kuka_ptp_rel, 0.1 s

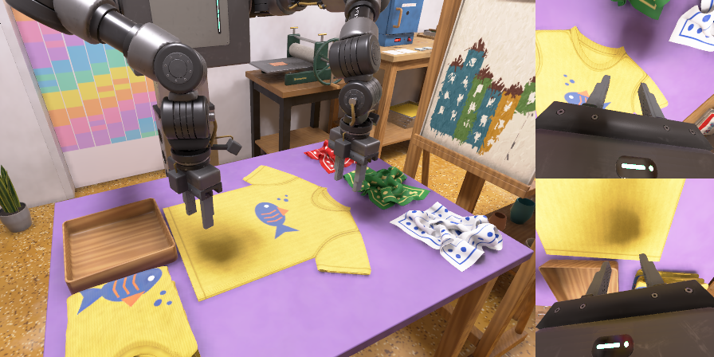R joints 98 11 -125 77 -59 15 -129, 595 -157 919, 0 0 -100, 96 28 0, 50. L joints 97 15 -127 72 -58 17 67, 616 204 911, -1 0 -100, 99 13 -1, 50. Torso joints 789. Base. Camera 1140 -280 1335, -76 39 -52, 46 89 0

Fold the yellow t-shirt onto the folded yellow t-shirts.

R: PTP_REL {A1 -1.38, A2 -0.28, A3 -0.26, A4 -3.12, A5 0.08, A6 0.62, A7 1.01}
R: GRIP(47.6)
L: PTP_REL {A1 -0.80, A2 -0.73, A3 -0.61, A4 -1.70, A5 0.64, A6 0.40, A7 -1.84}
L: GRIP(47.6)
